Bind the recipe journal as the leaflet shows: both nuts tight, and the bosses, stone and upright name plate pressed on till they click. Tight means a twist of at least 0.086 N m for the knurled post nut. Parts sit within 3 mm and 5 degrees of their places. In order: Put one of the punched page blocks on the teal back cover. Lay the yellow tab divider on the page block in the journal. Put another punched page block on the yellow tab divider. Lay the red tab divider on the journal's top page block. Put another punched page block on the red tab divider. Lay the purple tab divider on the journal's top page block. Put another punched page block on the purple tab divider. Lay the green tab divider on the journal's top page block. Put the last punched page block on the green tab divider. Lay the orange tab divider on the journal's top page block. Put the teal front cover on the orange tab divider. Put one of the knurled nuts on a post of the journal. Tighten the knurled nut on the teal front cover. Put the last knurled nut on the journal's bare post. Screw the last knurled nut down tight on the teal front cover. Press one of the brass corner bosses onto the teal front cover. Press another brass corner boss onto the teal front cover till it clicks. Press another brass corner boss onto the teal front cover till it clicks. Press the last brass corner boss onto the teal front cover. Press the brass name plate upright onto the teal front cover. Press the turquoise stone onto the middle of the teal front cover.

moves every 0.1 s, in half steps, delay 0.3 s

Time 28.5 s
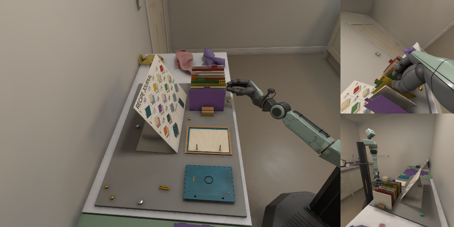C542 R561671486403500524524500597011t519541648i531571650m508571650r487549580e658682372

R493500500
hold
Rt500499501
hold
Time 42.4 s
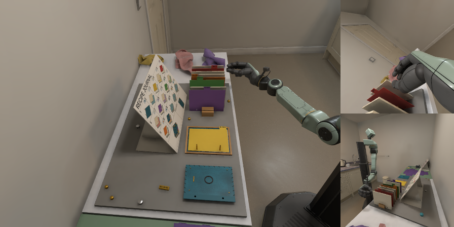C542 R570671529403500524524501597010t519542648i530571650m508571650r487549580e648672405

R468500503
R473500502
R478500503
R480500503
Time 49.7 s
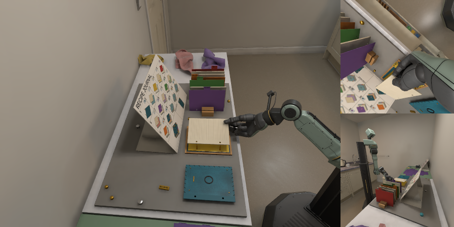C542 R550682432401502514504599515000t520547648i531564650m509565650r486545571e664683363

R501508498503500500500
R500506497510500500500
R500502497516500499500
R501500496516500499500
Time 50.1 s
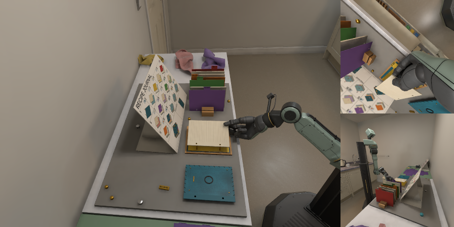C542 R549684431401502514504599514000t520547648i531564650m509565650r486545571e665683362

R501498496514500498500
R500500497508500499500
R500500500
hold
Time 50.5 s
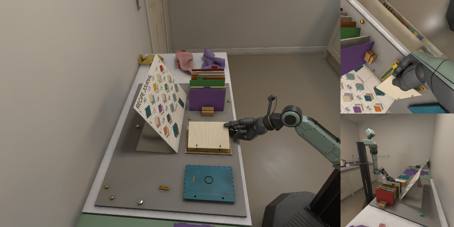C542 R549685430401501514505597524000t520547648i531564650m509564649r486545571e667683360

hold
Rt503523491i498490496m498489495
Rt501510497i499496499m499495498
Rt500499500i500501500m501500500
Rm500501500
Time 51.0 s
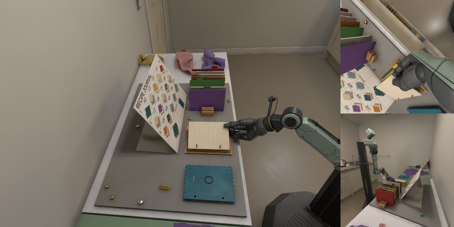C542 R549685430401502514505596528000t520547648i531564650m509564649r486545571e668683359

Ri500501500
Rt500500499i500501500m500501500
Rt500499500i500502500m500502500
Rt500496499i500504499m500505499
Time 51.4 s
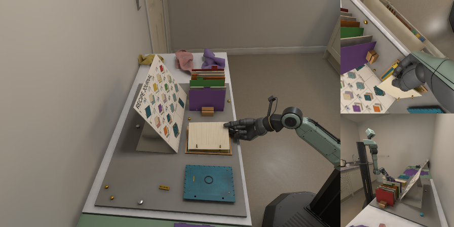C542 R549685430401502514505596528002t519545649i531566650m510566650r486545571e668683359

hold
Rt500498500m500503500
hold
R503504500499500492500
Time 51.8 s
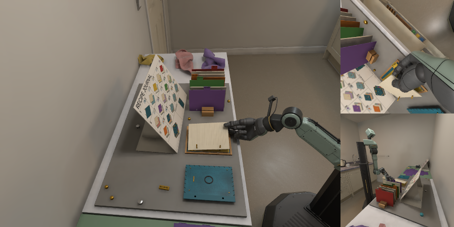C542 R549684430401501514505596528006t519543648i531569649m509568649r486545571e668683359

R506506499497500485500
R504508501496498476500m501503501
R503508500493496470500
R503508500493498467500
